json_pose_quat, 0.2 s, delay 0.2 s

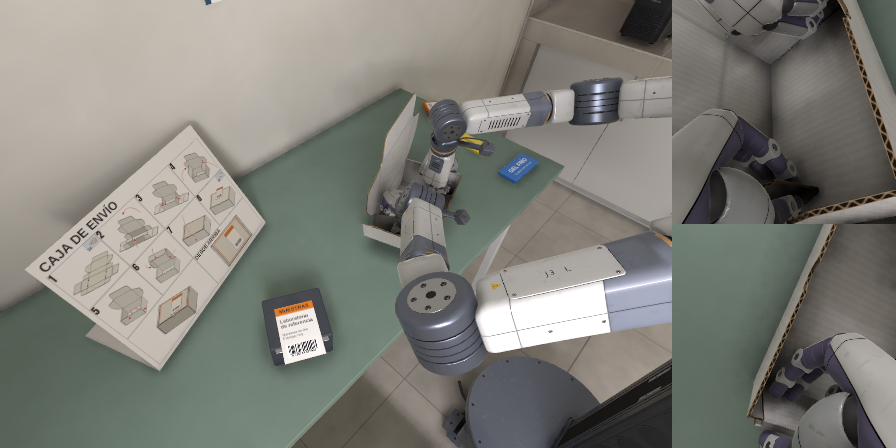R 560 -47 61, 10 -73 -67, -8 67 -74, 30, tips 15 26 124, 24 68 125, 6 75 127, -10 41 67, -21 39 59. L 560 166 31, 19 14 -97, -65 76 -2, 0, tips 14 -36 123, 22 -48 123, 5 -48 122, -10 -44 54, -22 -42 50. Base. Camera 185 711 764, 49 -45 -75, -68 -73 0
{"right": {"position": [0.560, -0.047, 0.061], "rotation": [0.029, -0.057, 0.913, -0.402], "gripper": 0.030, "thumb": [0.015, 0.026, 0.124], "index": [0.024, 0.068, 0.125], "middle": [0.006, 0.075, 0.127], "ring": [-0.010, 0.041, 0.067], "little": [-0.021, 0.039, 0.059]}, "left": {"position": [0.560, 0.166, 0.031], "rotation": [0.114, -0.345, 0.931, 0.030], "gripper": 0.000, "thumb": [0.014, -0.036, 0.123], "index": [0.022, -0.048, 0.123], "middle": [0.005, -0.048, 0.122], "ring": [-0.010, -0.044, 0.054], "little": [-0.022, -0.042, 0.050]}, "base": [0.000, 0.000, 0.000]}

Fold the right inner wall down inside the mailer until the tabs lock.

{"right": {"position": [0.569, -0.049, 0.057], "rotation": [0.027, -0.073, 0.935, -0.346], "gripper": 0.013, "index": [0.024, 0.067, 0.126], "middle": [0.006, 0.056, 0.122]}, "left": {"position": [0.557, 0.173, 0.002], "rotation": [0.100, -0.348, 0.931, 0.037], "thumb": [0.019, -0.071, 0.106], "index": [0.019, -0.036, 0.117], "middle": [0.005, -0.033, 0.114], "ring": [-0.010, -0.044, 0.055], "little": [-0.022, -0.042, 0.051]}}
